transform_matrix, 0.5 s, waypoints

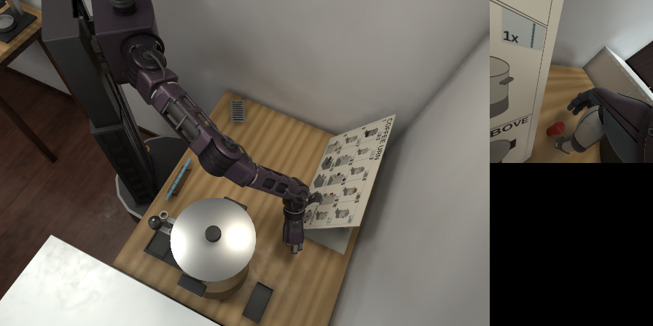R 398 -626 68, 0 0 -100, -20 -98 0, 48, tips 13 9 105, 20 70 105, 5 70 105, -8 34 56, -18 33 50. Base. Camera 112 -853 1152, 17 44 -88, 96 -27 5
matrix: 0.979 -0.205 0.000 0.398 -0.205 -0.979 0.000 -0.626 0.001 0.000 -1.000 0.068; gripper: 0.048; thumb: 0.013 0.009 0.105; index: 0.020 0.070 0.105; middle: 0.005 0.070 0.105; ring: -0.008 0.034 0.056; little: -0.018 0.033 0.050
base: 0.000 0.000 0.000

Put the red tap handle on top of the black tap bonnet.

matrix: 0.979 -0.204 0.000 0.399 -0.204 -0.979 0.000 -0.626 0.000 0.000 -1.000 0.043; gripper: 0.037; thumb: 0.013 0.014 0.105; index: 0.020 0.064 0.106; middle: 0.005 0.063 0.105; little: -0.018 0.033 0.049
